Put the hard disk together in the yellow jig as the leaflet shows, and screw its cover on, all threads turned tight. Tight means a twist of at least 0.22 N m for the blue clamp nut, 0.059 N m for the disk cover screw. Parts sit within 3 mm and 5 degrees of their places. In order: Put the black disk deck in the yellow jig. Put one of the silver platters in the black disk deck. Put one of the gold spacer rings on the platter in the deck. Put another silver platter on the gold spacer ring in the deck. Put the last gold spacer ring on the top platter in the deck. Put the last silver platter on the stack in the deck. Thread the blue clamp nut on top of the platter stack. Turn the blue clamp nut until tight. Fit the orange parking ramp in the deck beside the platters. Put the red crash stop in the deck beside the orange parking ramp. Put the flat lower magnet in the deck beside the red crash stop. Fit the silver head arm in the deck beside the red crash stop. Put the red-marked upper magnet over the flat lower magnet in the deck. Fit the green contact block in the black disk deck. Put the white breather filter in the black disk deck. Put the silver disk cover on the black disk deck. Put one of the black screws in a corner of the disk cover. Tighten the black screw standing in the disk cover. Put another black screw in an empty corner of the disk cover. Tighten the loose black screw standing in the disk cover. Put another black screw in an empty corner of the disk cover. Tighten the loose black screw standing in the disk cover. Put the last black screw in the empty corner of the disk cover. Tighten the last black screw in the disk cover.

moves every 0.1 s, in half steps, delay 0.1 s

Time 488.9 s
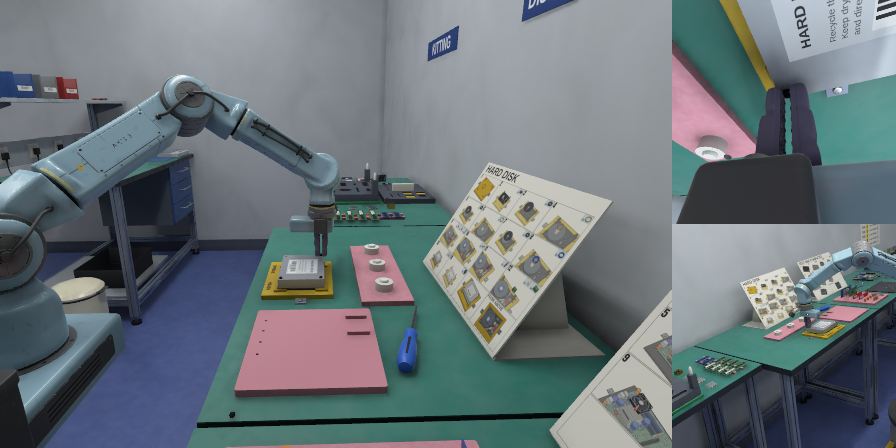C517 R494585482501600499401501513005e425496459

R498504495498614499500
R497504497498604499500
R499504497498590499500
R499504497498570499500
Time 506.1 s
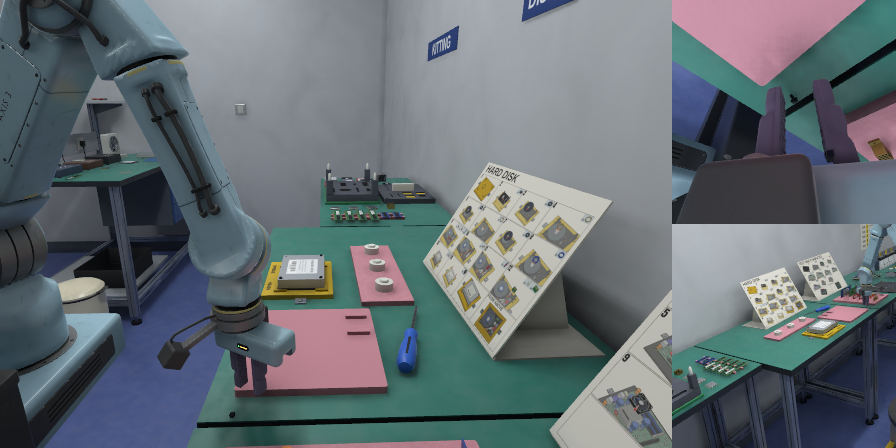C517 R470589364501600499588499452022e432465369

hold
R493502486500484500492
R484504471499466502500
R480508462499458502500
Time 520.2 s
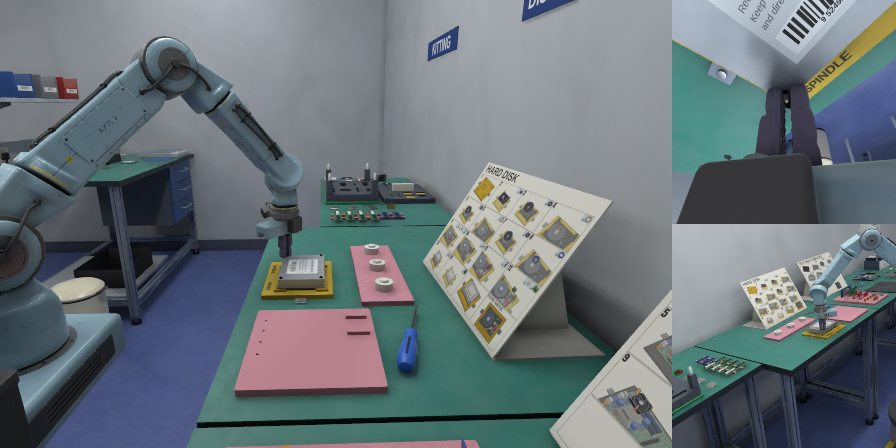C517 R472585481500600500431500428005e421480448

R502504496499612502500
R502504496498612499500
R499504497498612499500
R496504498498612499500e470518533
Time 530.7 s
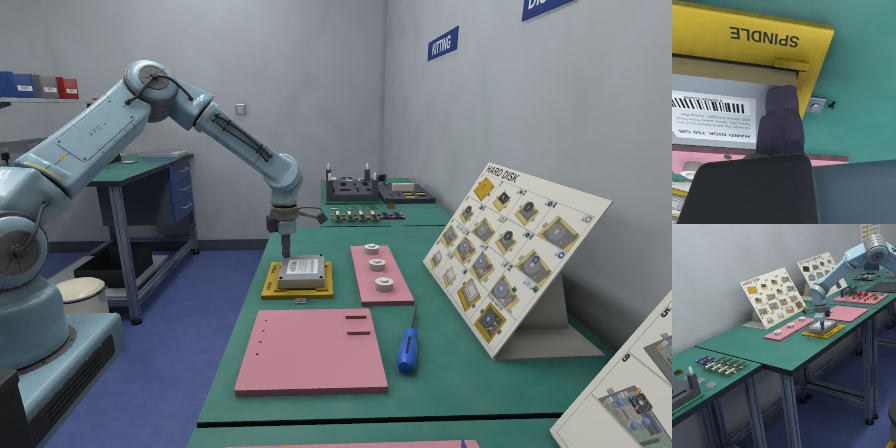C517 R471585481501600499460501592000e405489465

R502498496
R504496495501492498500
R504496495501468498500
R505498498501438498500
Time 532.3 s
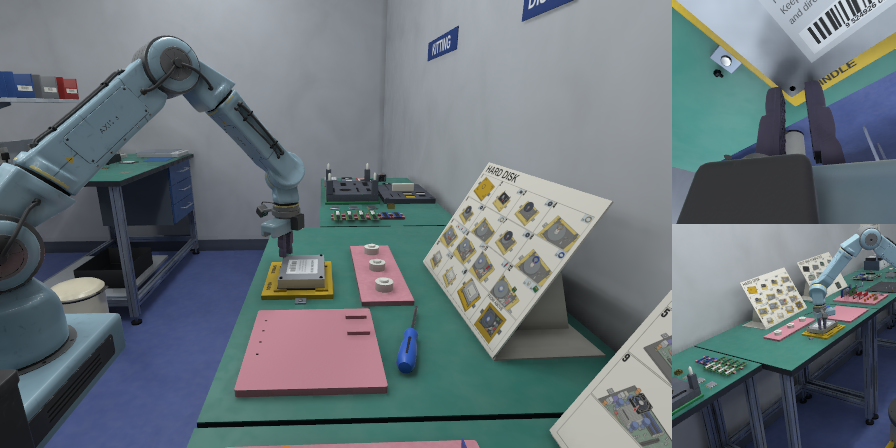C517 R472585483501600500464501407016e424479445

R494500499500386500500
R495498496500386500500
R493500497500386500500
R493500497498386499500
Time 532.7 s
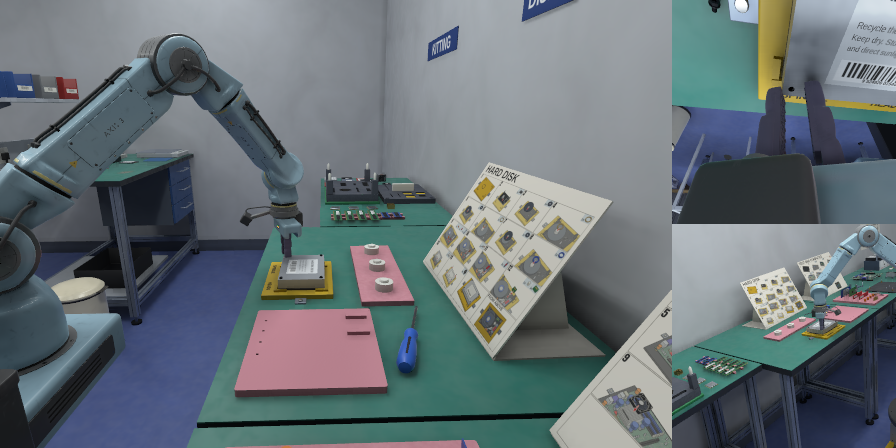C517 R471585482501600500548499412016e430478438

R496500494498386499500
R496500494500386500500
R500502491500388500500
R501502492500386500500
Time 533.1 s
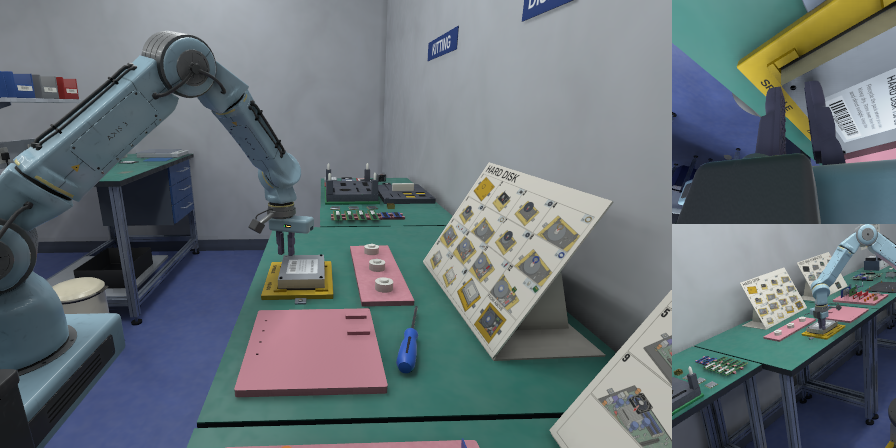C517 R470585481501600499598499479016e435478432

R501500492500384500500e532508464
R503500493500386500500e532510464
R505500494500390500500e529512469
R506502496500390500500e526514472
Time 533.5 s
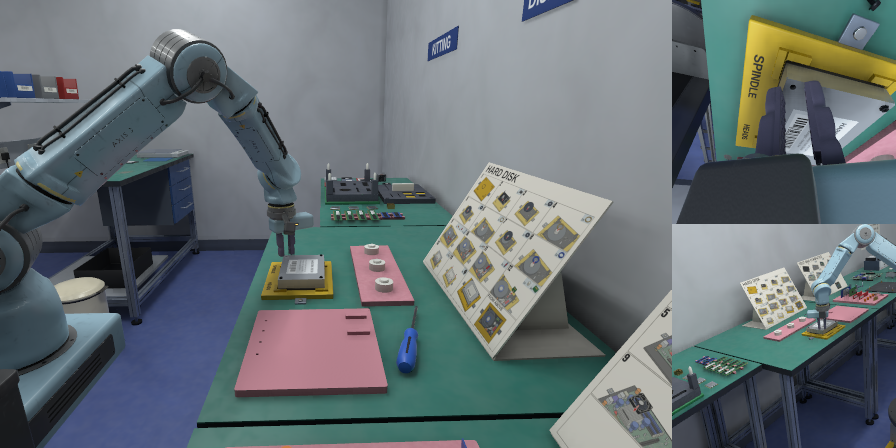C517 R470585480501600499585499552016e442480425

R506502496500390500500
R506502496498392499500
R507500499499402497500
R506502501500416500500
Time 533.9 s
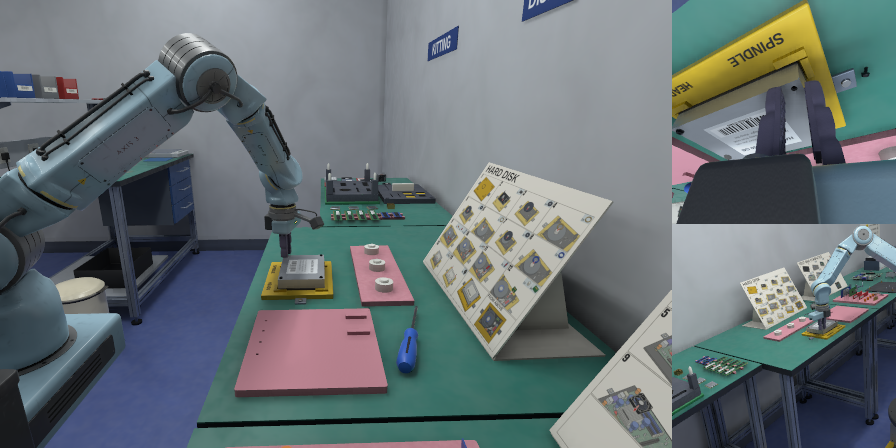C517 R471585479502600499510500600016e447483419

R504502500500438500500
R502502501500460500500e514512489
R499500502500482500500
R502500501500494500500
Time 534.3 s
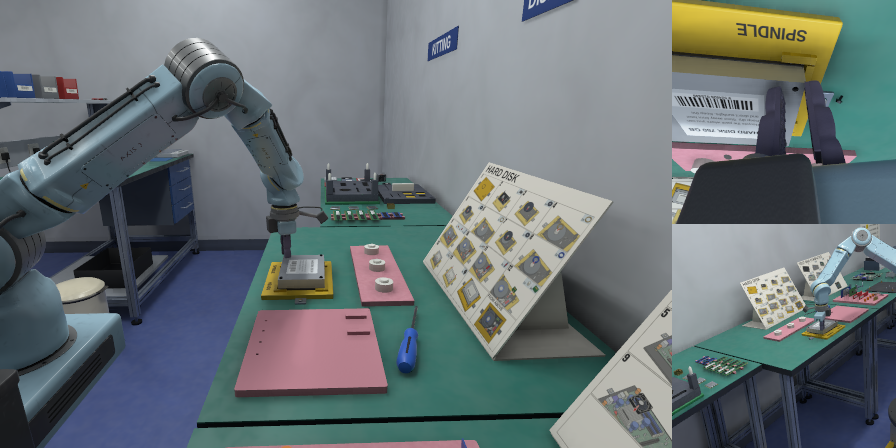C517 R472586479502600500462501592016e450486417

hold
hold
R498502504499502502495
R495502506498502504484
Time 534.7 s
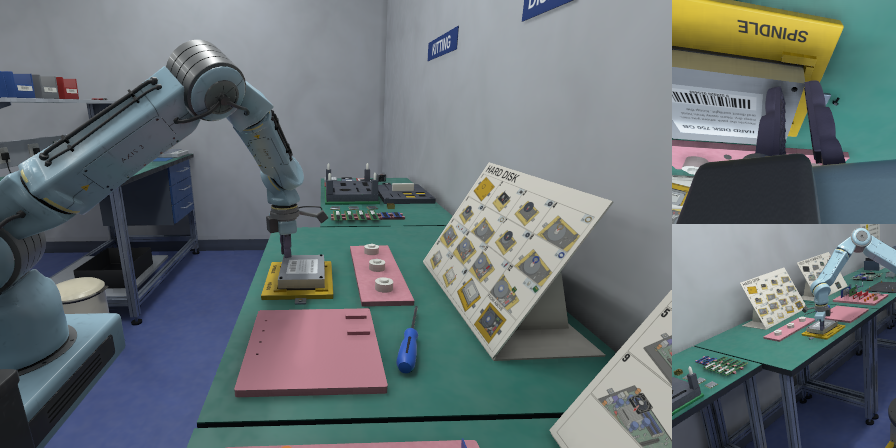C517 R472586479502600500459501591016e450486416

R495502506
hold
hold
hold
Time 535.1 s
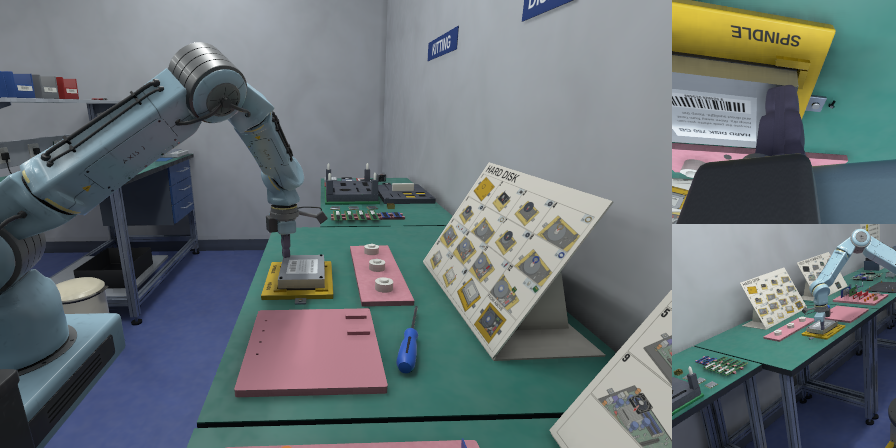C517 R471586480500600499460501592000e451487417

hold
R500500500500504500500
R500500500500528500500
R500502500500556500500
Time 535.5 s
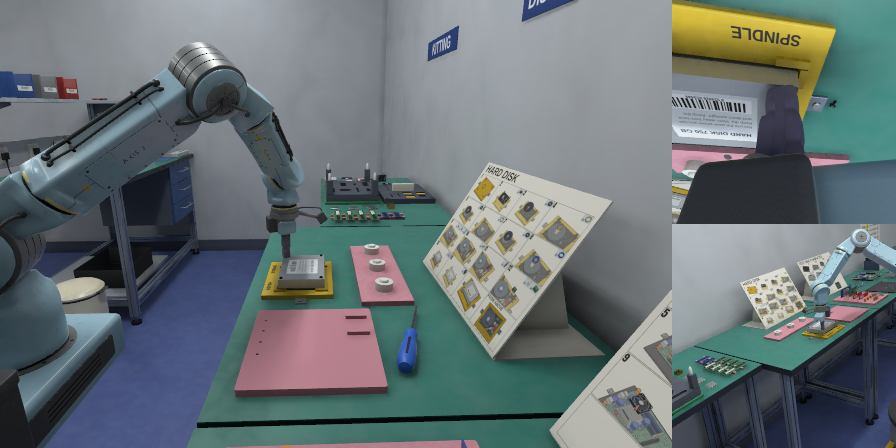C517 R471586480500600499464501593000e450487417

R497502501500582500500
R497500501500600500500
R497500501500610500500
R497500501500610500500
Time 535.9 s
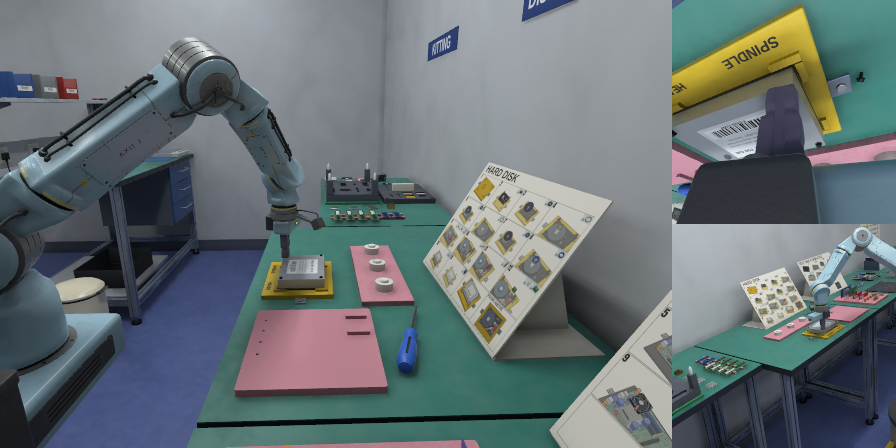C517 R471586480500600499528501596000e447484421

R497500501498610499500e479488523
R497500501498612499500
R499500502500614500500
R498502504500614500500
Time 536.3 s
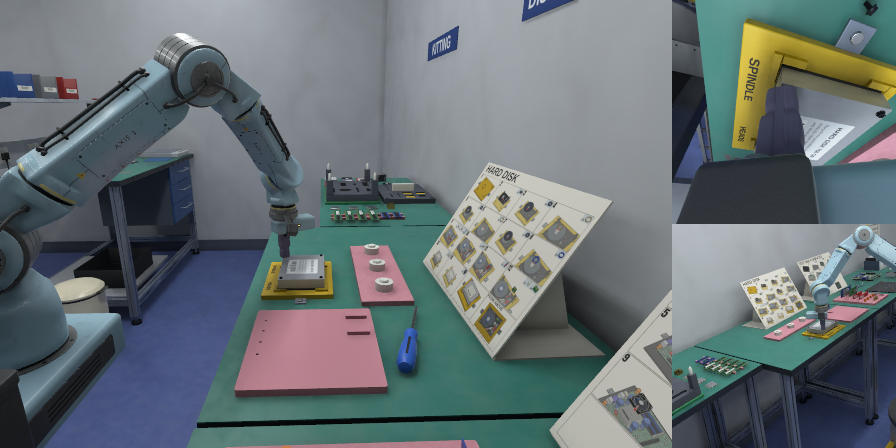C517 R471586480500600499590500543000e442481426

R498502504500614500500
R499502502498616499500
R502502501497614501500
R501502503499614502500
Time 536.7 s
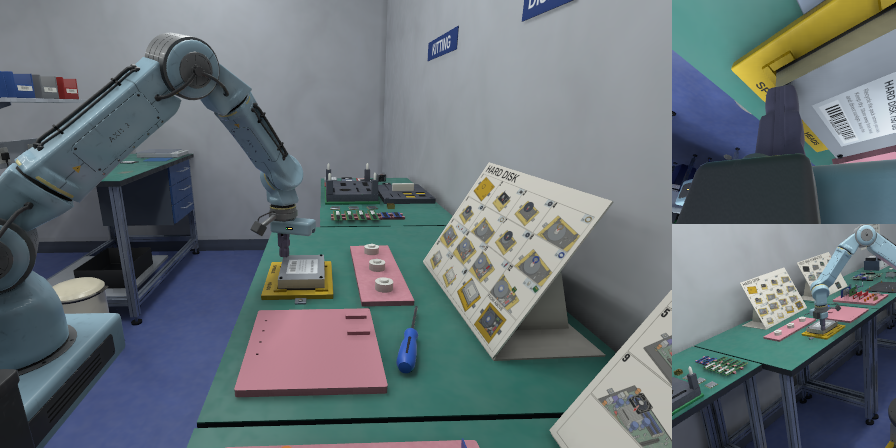C517 R470586481500600499591499460000e436479432

R502502501500614500500
R502502501498614499500e474500528
R502502501497614501500
R503502499497614501500
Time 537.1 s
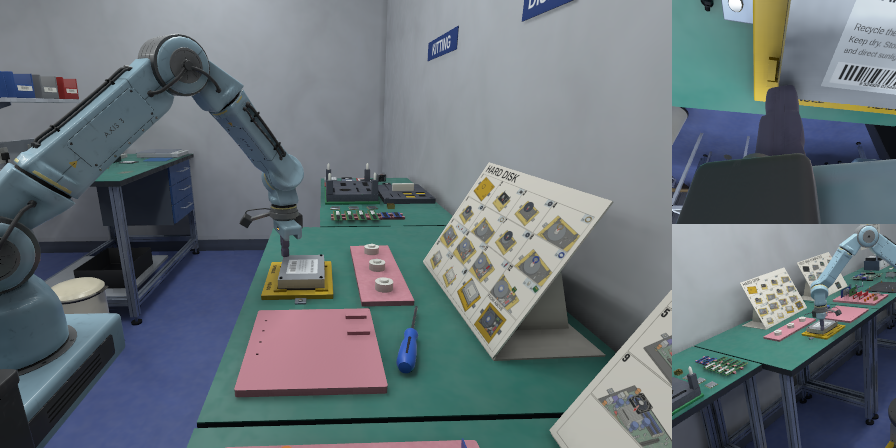C517 R471586482500600499529499404000e430479438

R503502499498614499500
R503502499500614500500
R503502499500614500500
R503502497498616499500
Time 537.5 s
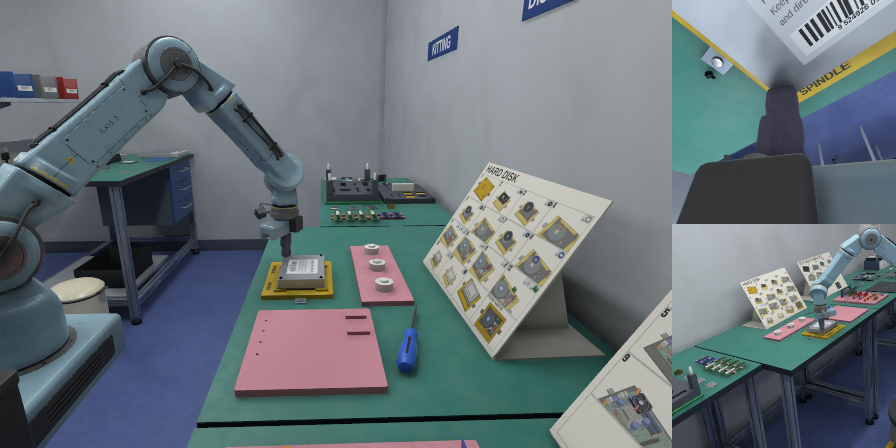C517 R471586481500600500446500416000e423479445

R501502498497614501500e475508531
R499502497499614502500
R502504496500616500500
R499504497498612499500
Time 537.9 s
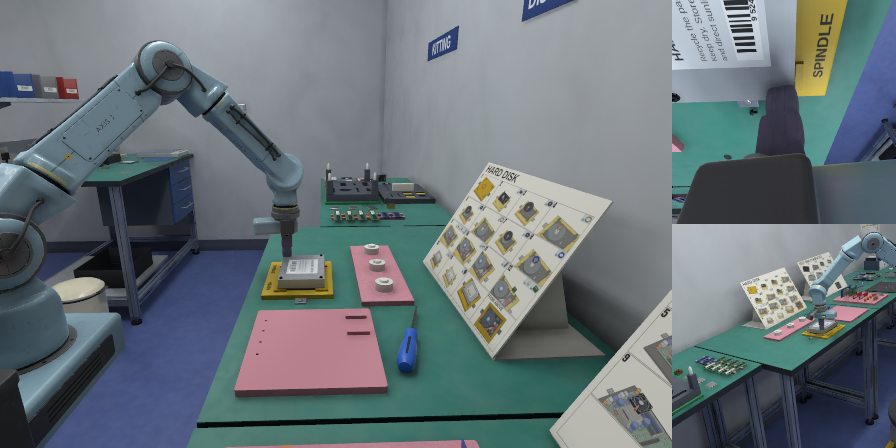C517 R472585481500600500401500487000e417481452

R499504497498614499500
R499504497498612499500
R497504497497602501500
R497504497499588502500e478520525
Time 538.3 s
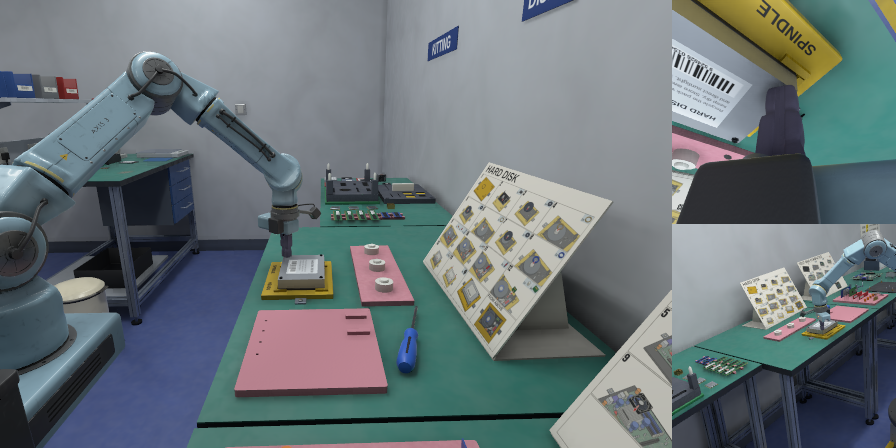C517 R472585481501600499425501566000e409485461

R499504497500564500500
R499504497498540499500
R498504499498520499500
hold
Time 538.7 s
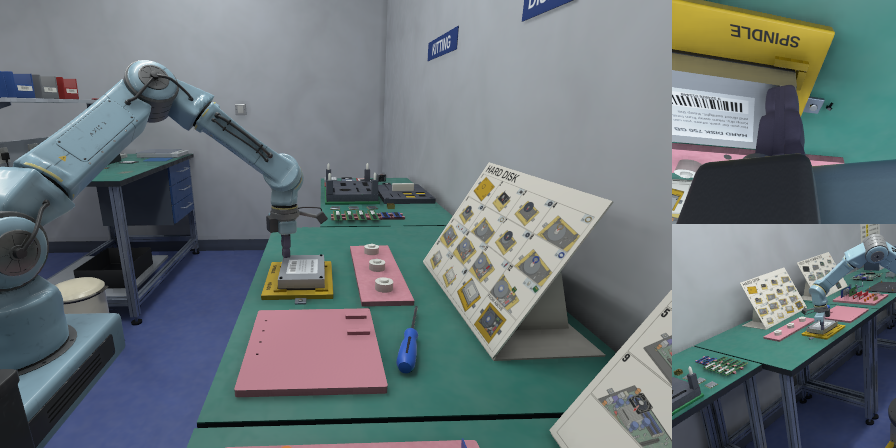C517 R471585481501600499459501591000e405489465

hold
R502500496500500500510
R503498493501494498500
R506496492501470498500
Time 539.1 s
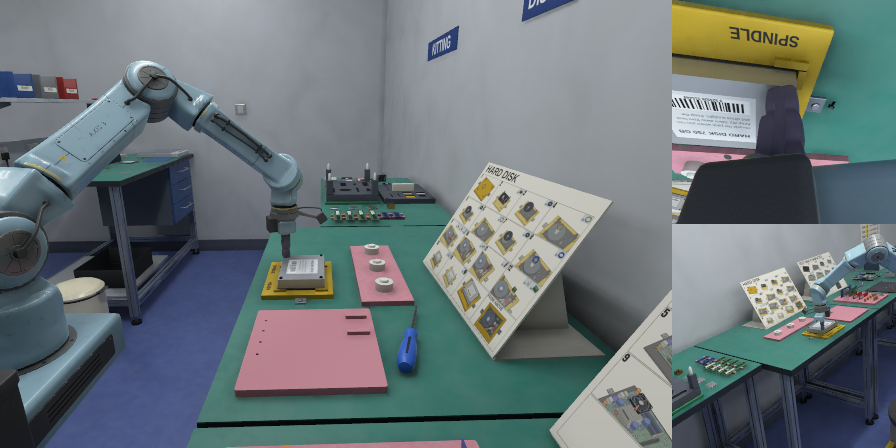C517 R472585480501600500460501592001e405489465

R506496496500440500500
R505498502500414500500
R505498504500394500500e537476462
R504498506500386500500
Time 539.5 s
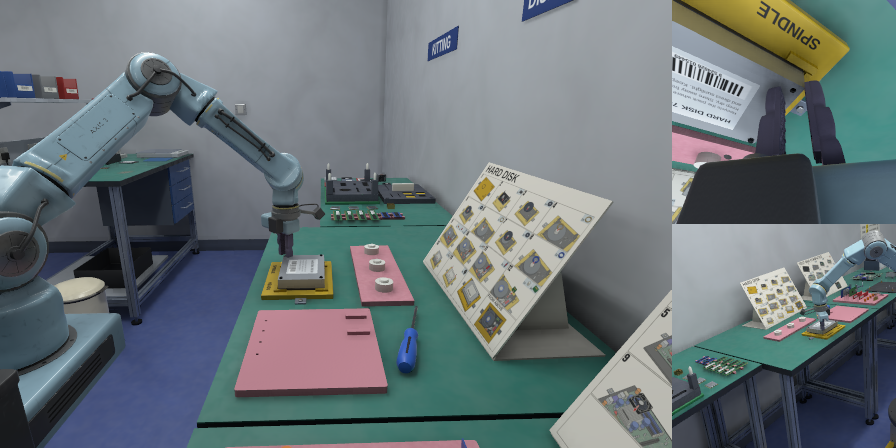C517 R473584480502600500421502561016e408485461

R503498508500384500500
R500500509500386500500
R499500508500386500500
R499500506500386500500
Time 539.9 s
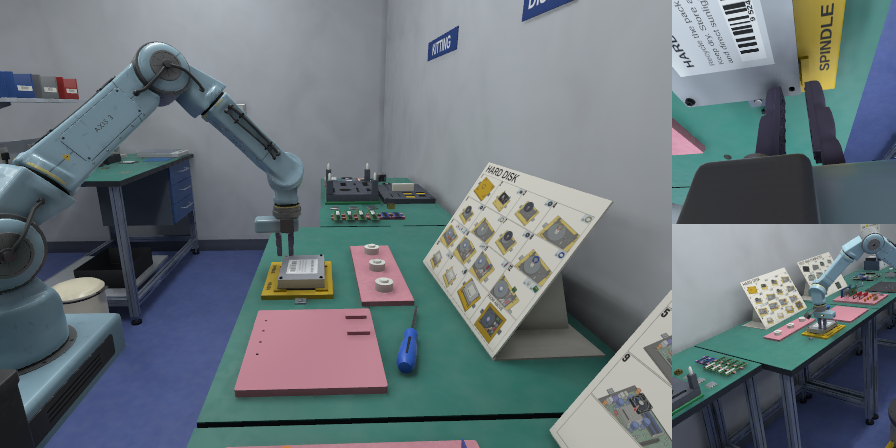C517 R473584481502600500402502479016e416481453

R497498507500386500500
R496498505500386500500
R494500504498386499500e531492466
R492502503498384499500
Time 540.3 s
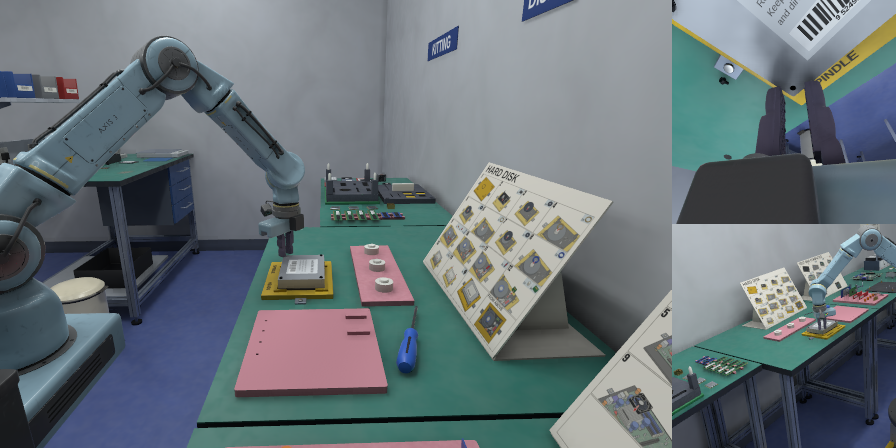C517 R472584483501600500452501412016e422479447

R493500501500386500500
R492500499500388500500
R493500497498386499500
R495500498498384499500
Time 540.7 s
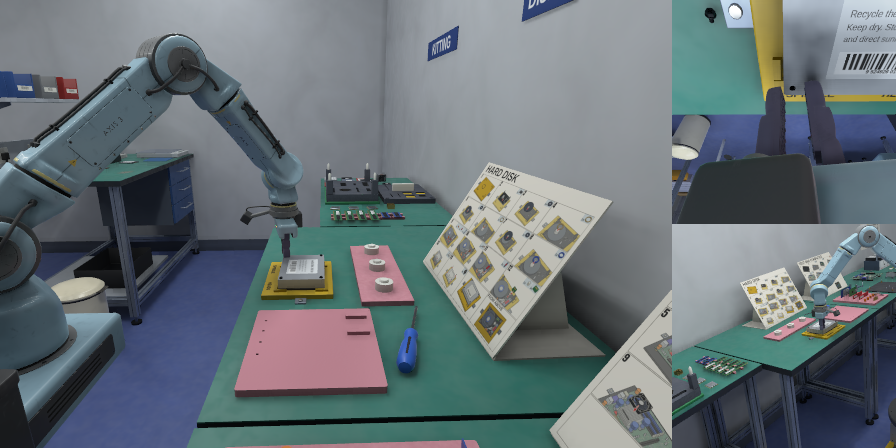C517 R471585482501600500536499407016e428478440

R495500496500386500500
R496500494500386500500
R497500492500386500500
R499500493500388500500
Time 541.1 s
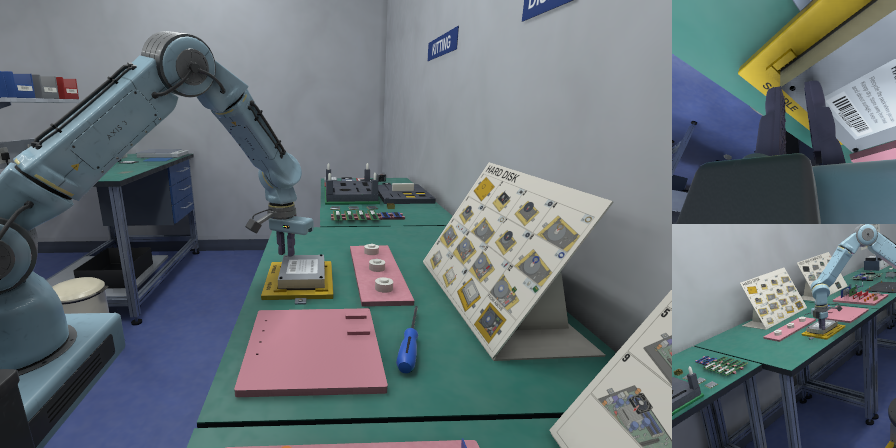C517 R470585482501600499590499457016e434478434

R501500492500384500500e532508464
R501500492498384499500e532510464
R503502493498386499500
R504502495500388500500
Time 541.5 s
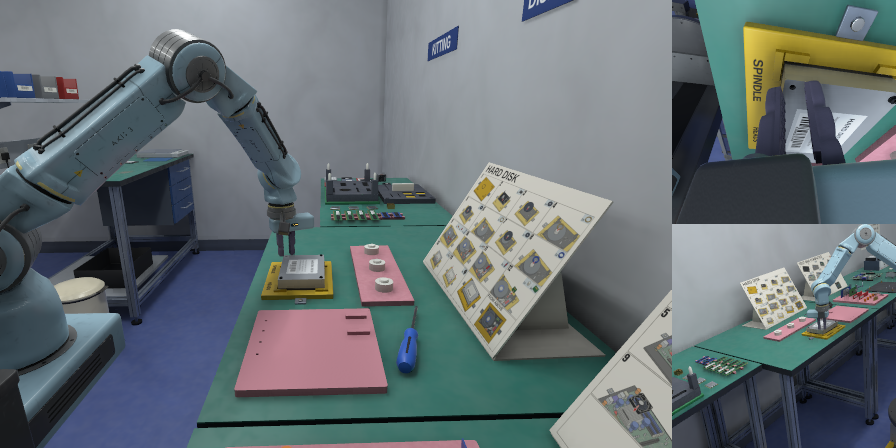C517 R470585480501600499586499550016e440480426

R505502494500392500500
R507502494500392500500
R506500496500392500500
R507500499500400500500
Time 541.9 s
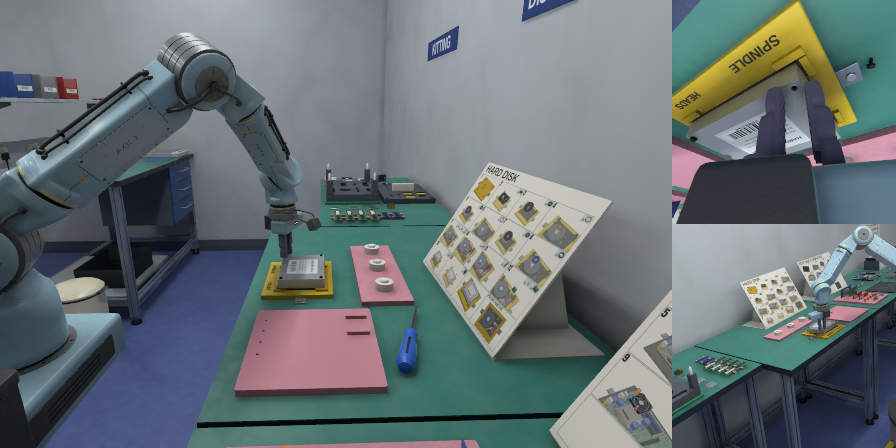C517 R471586479501600499522500598016e446483421

R504502500500414500500
R504502502500436500500
R501502503500460500500
R501502503500480500500
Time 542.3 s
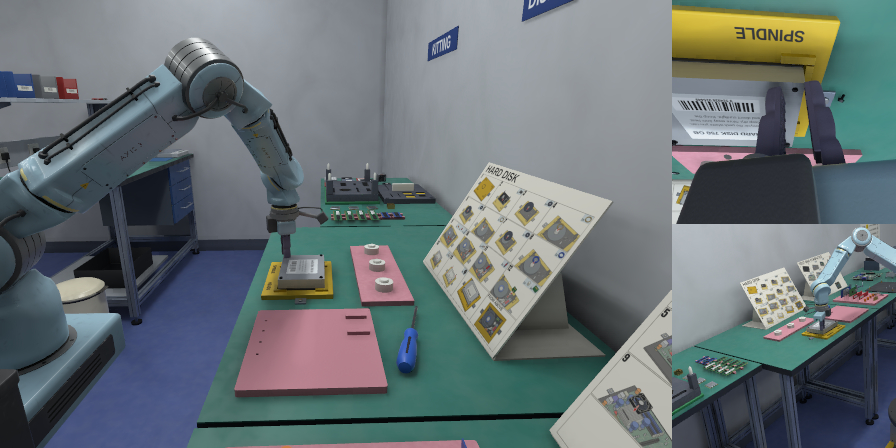C517 R472586479502600500465501594016e449485417

R502500501500494500500
hold
R500500500500500500500
R500502500500500500495
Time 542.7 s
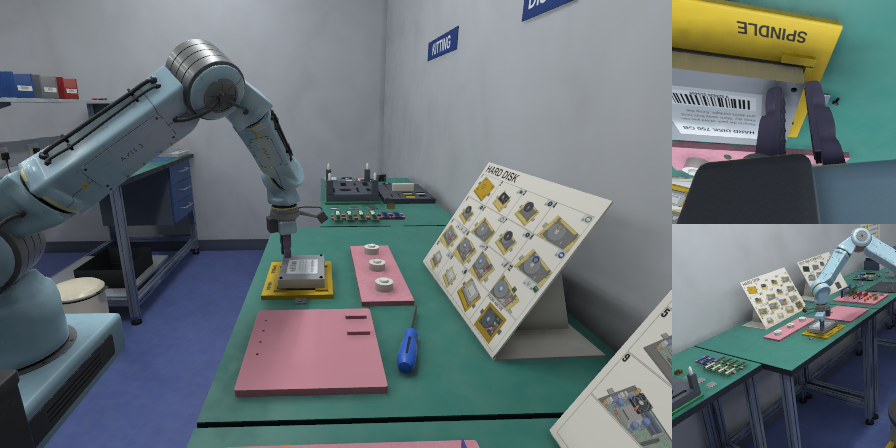C517 R472586479502600500460501592016e450486417

R499500502
R496500505499500502484
R495500506
hold
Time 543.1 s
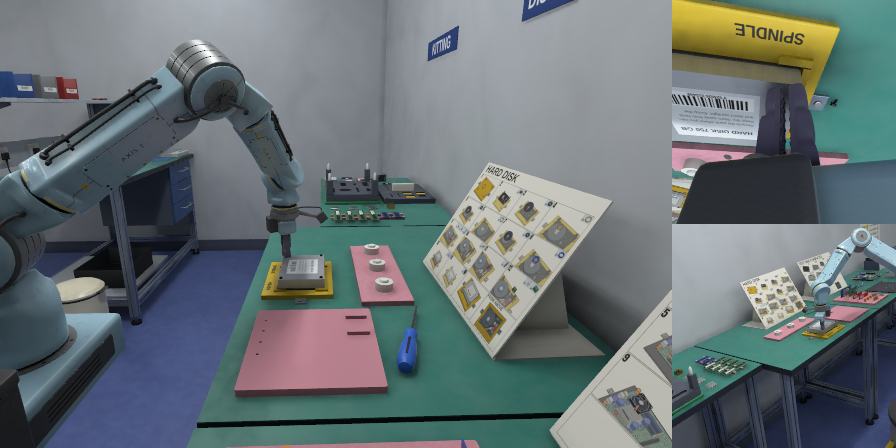C517 R471586480501600500460501591000e450486417

R499500502
R500500500498502499500
R500502500497524501500e501502503
R498502499500552500500
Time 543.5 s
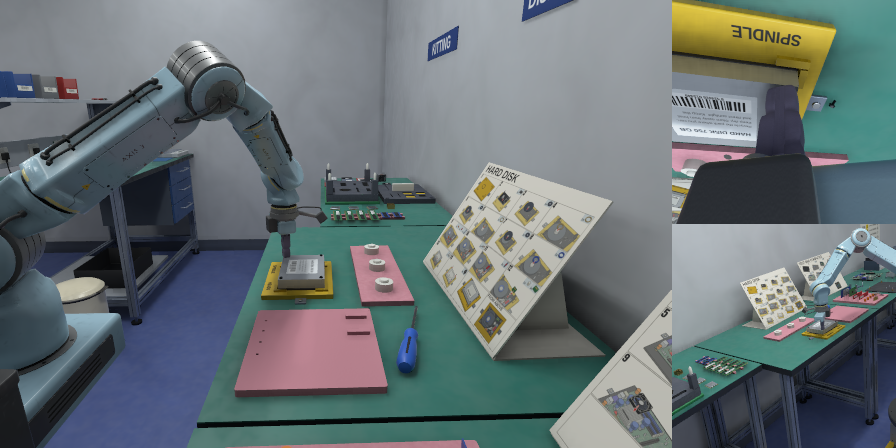C517 R471586480501600499462501593000e450486418

R498502499500578500500
R497500501500596500500
R497500501500608500500
R497500501500608500500
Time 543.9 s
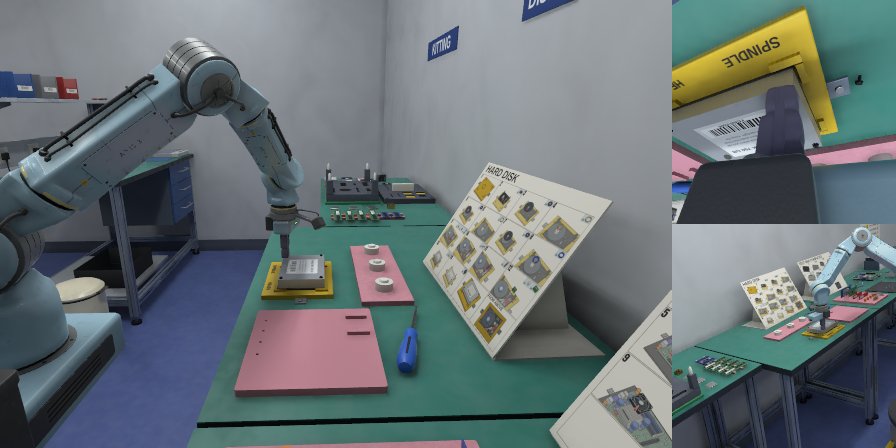C517 R471586480500600499523501597000e447484421

R497500501500610500500
R499500502500614500500e479490523
R499500502498616499500
R498500504498614499500
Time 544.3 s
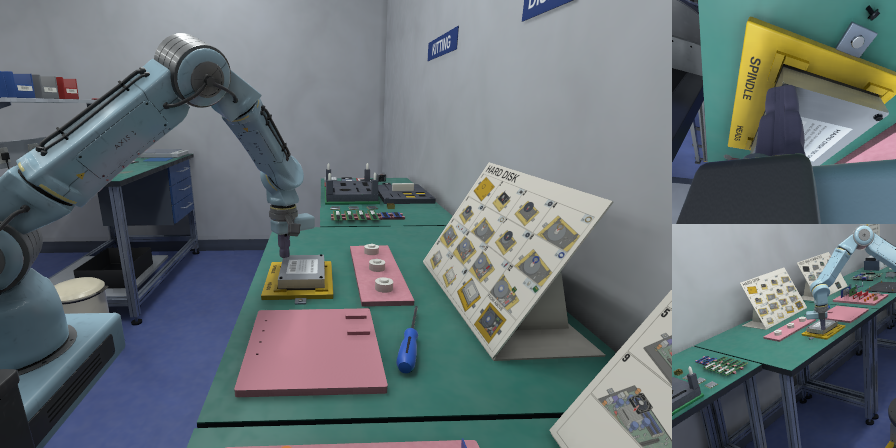C517 R471586480500600499588501547000e442481426

R498500504500614500500
R499502502500614500500
R501502503498614499500
R501502503498614499500
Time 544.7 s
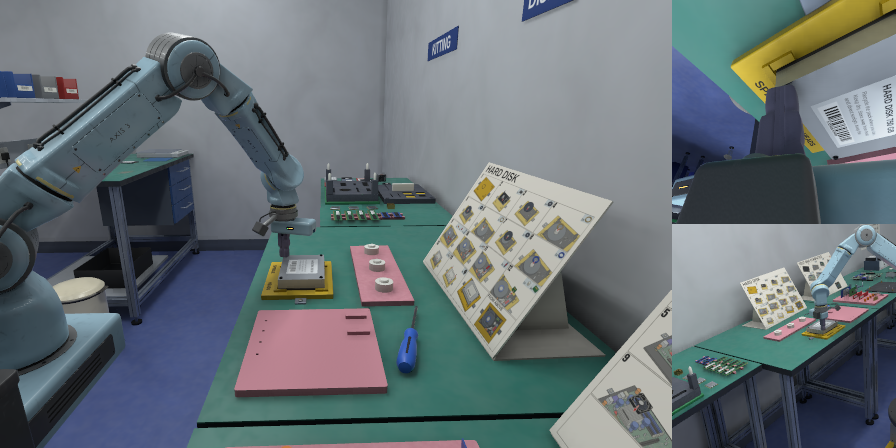C517 R470586481500600499593500463000e436479432

R502502501500614500500e478498525
R502502501499614502500
R503502499497614501500
R502502501498616499500
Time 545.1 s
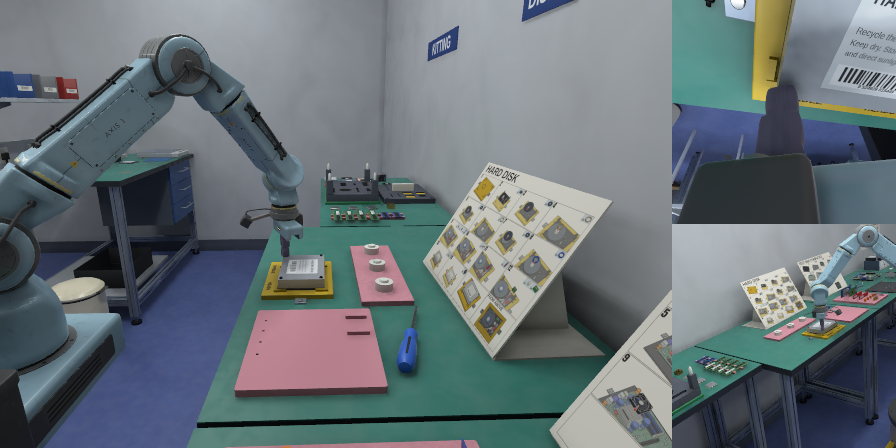C517 R471586481500600500533500406000e430479438

R503502499500614500500
R503502499500616500500
R501502498497616501500
R501502498497614501500e475508531
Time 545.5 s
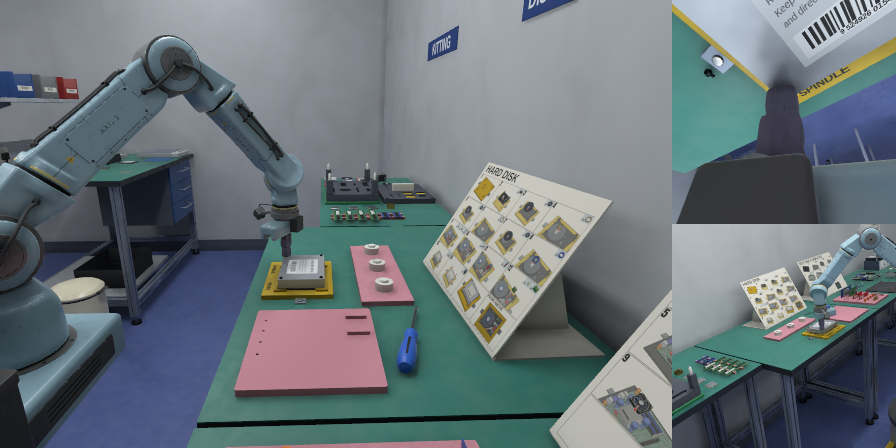C517 R471586481501600500449500414000e423479445

R503502499500614500500
R502502496500614500500
R499502497498614499500
R499502497498614499500
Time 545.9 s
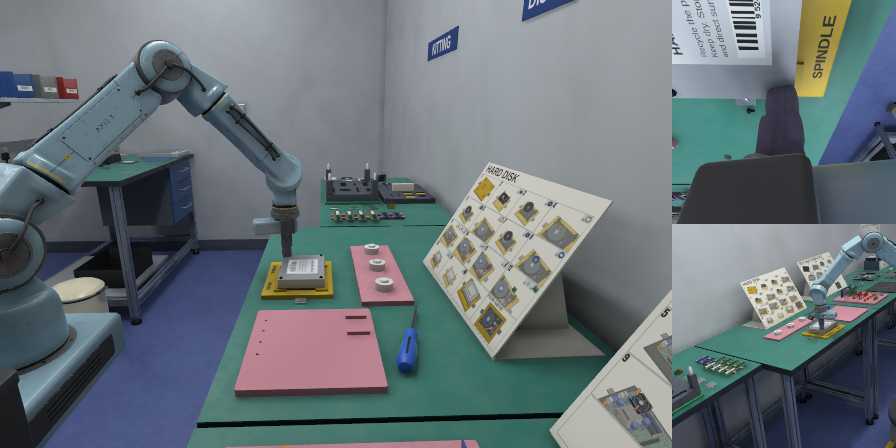C517 R472585481501600500402500483000e417481452

R499502497500612500500
R499502497500614500500
R499502497498606499500e473522532
R498504499498592499500
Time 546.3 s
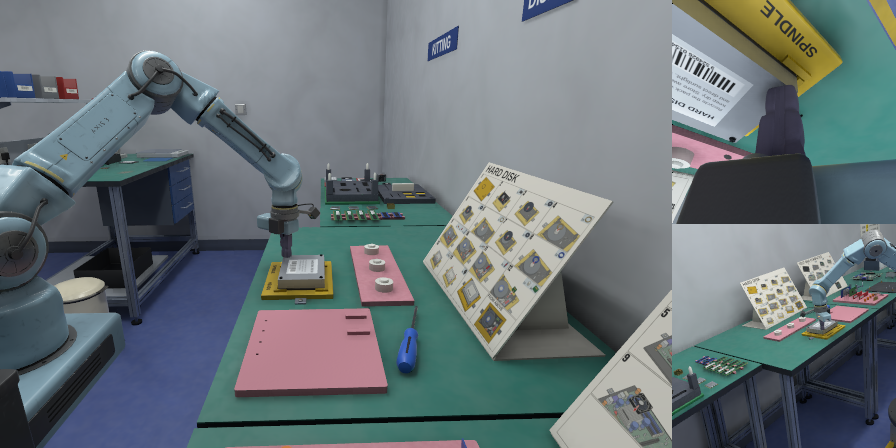C517 R471585481501600499422501562000e409485460

R499504497500570500500
R501502498500544500500
R501502498499524502500
hold
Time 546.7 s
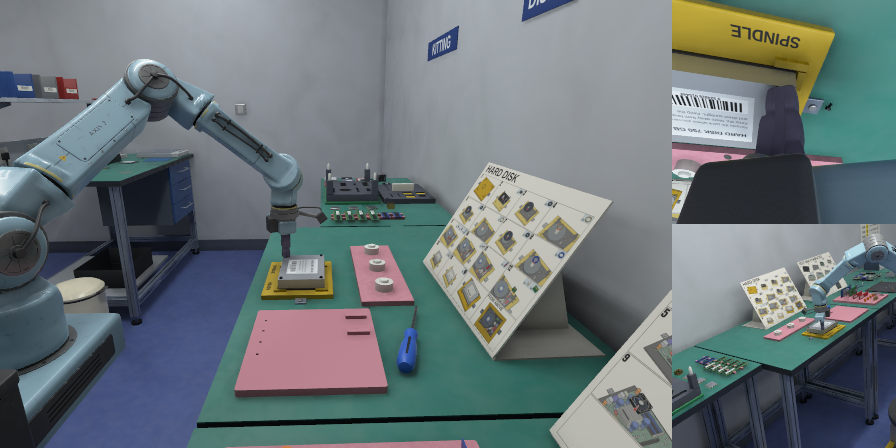C517 R471585481501600500458501591000e405488465

R500504500500502500500
hold
R500502500498498499510
R501502498
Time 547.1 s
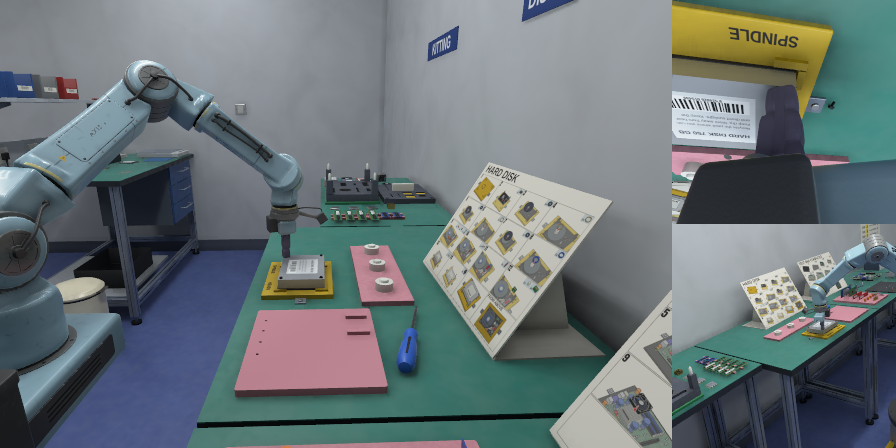C517 R471585481500600500461501592000e405489465

R502500495501498498500
R503498497503482499500
R504498495501458498500
R505498498500434500500
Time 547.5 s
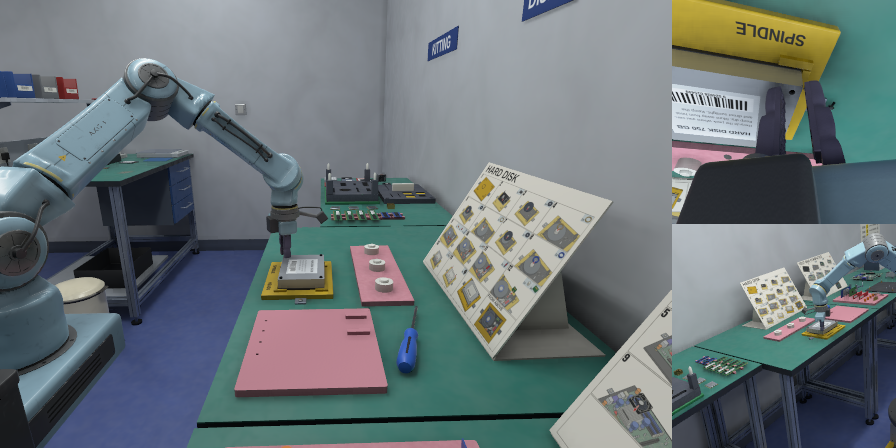C517 R472585480501600500452501587016e406488464

R505498502500414500500
R505498504500402500500
R502500505500400500500
R503498508500400500500e533482466
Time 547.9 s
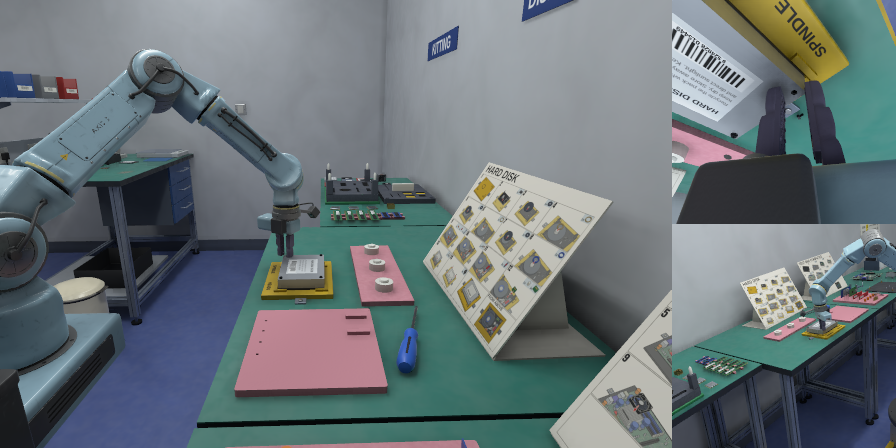C517 R473585480502600500408502540016e411484459

R501500507500402500500
R499500506500402500500
R499500506500400500500
R499500506500408500500
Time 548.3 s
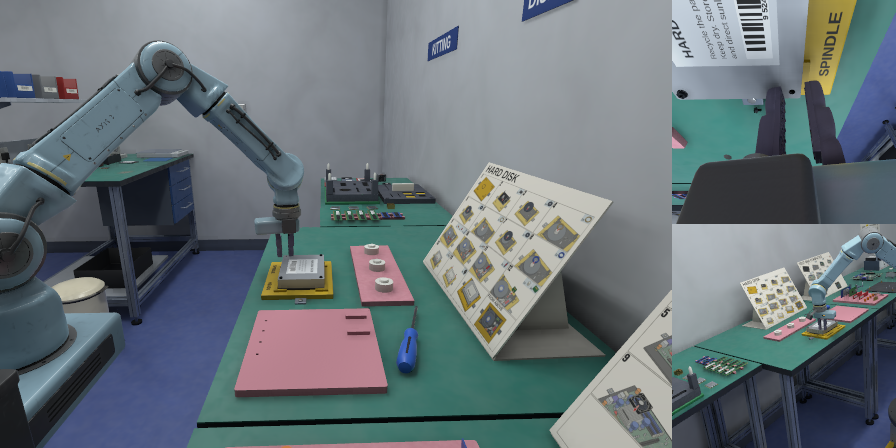C517 R473585482502600500406501466016e417481452

R498500505500422500500
R495500502500440500500
R496502498500460500500
R498502499500480500500
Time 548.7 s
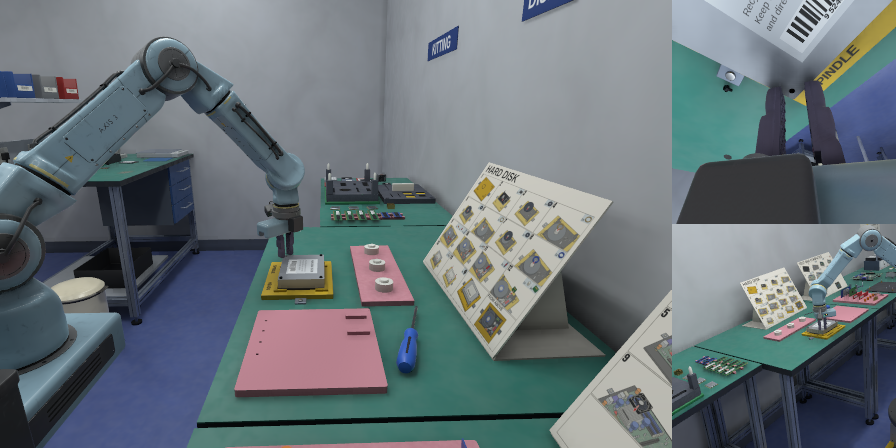C517 R472585482501600500436501423016e421479448

R500502500500492500500
hold
hold
R497500503499500502495
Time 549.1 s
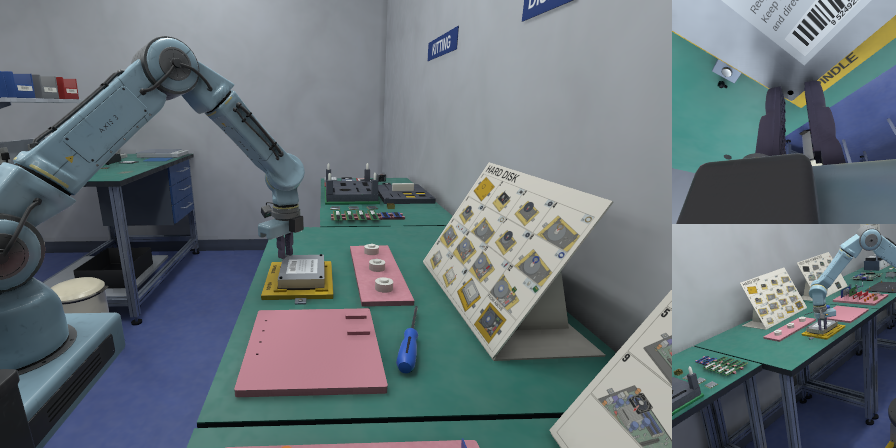C517 R472585482501600500441501419016e422479447

R494500504499500502484
hold
R498500499
hold
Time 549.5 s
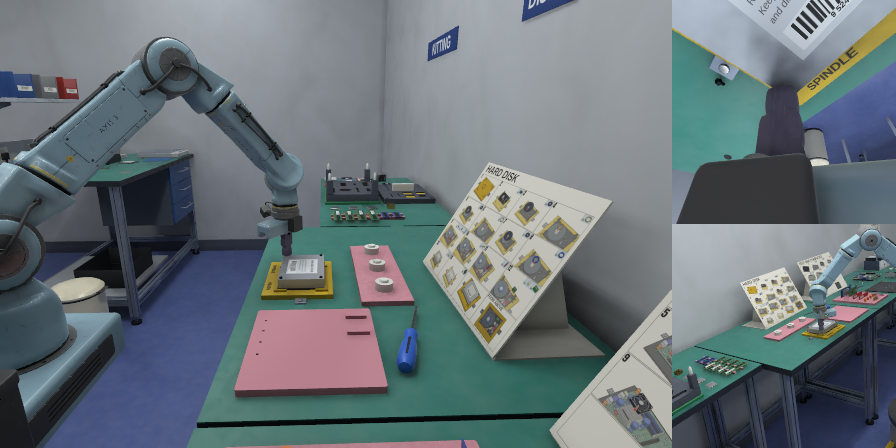C517 R472585483501600500441500419000e422479447

R500500500500504500500
R500500500500524500500
R501502498500546500500
R501502498500568500500e486506516
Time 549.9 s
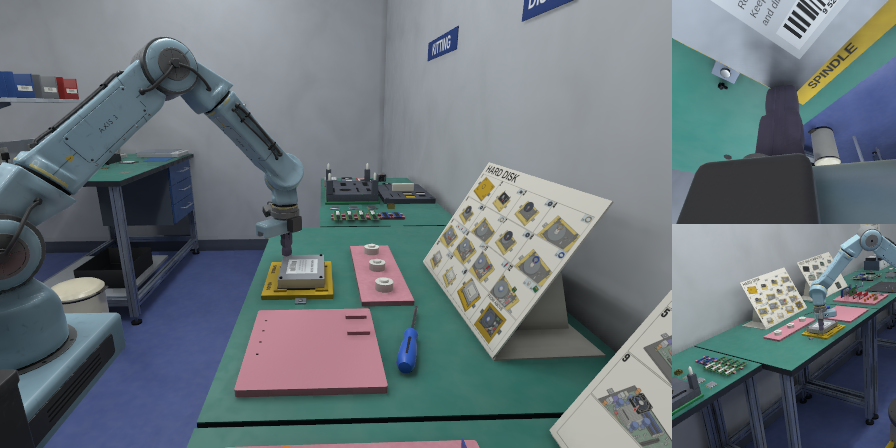C517 R472585482501600500432501427000e421479448

R501502498500586500500
R501500498500592500500
R499502497500592500500
R499502497500590500500
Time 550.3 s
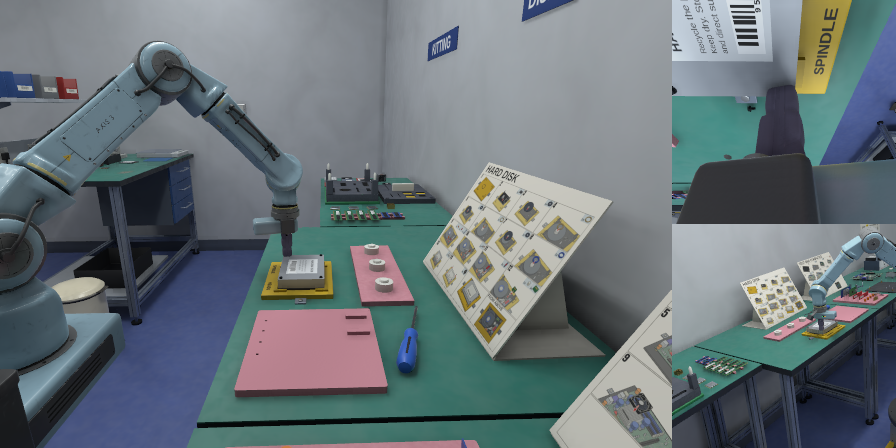C517 R472585482501600500404501473000e417481452

R499502497499590502500
R501502498499580502500
R501502498500566500500
R499502497500546500500e489506510
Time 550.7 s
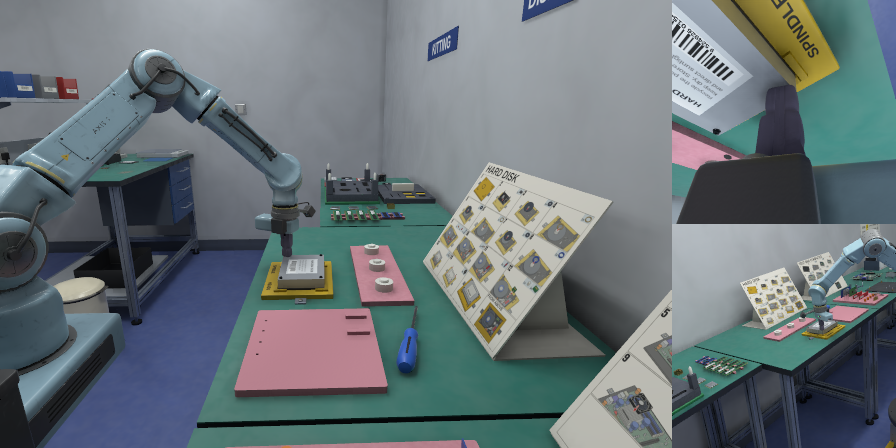C517 R472585482501600500410501543000e411484459

R498502499500530500500
R500502500500514500500
hold
hold
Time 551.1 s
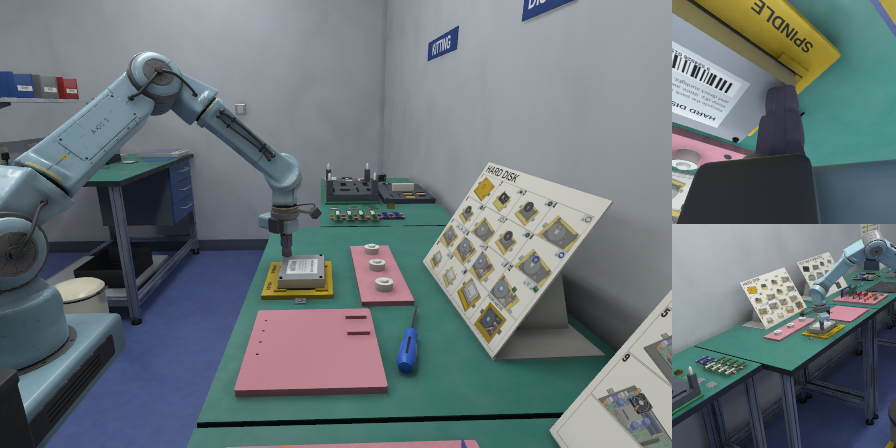C517 R472585482501600500420501560000e409485460

R501500498500498500510
R503498497500494500500
R506498496500474500500
R506498501501450498500
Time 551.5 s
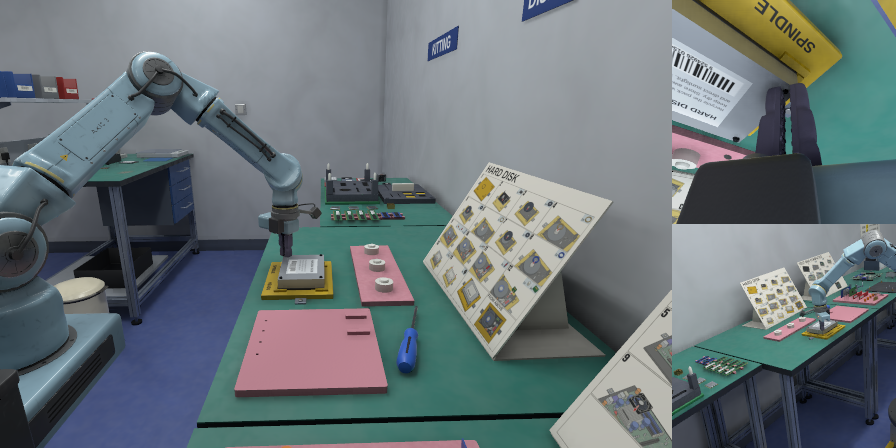C517 R472585481501600500418501557011e409485460

R505498504501424498500
R504498506500406500500
R502498505500402500500
R499500506500400500500
